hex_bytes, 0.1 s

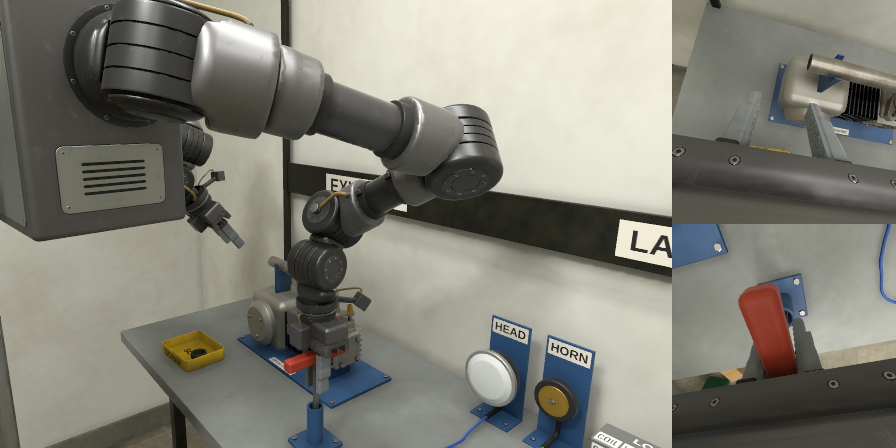R -28 441 738, 0 100 0, 63 0 -77, 20. L -245 294 1119, 49 77 41, 64 0 -77, 48. Camera 561, 0 22 98, 100 -1 0

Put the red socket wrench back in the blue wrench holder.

8008008008008008008C38008008008008008008FD
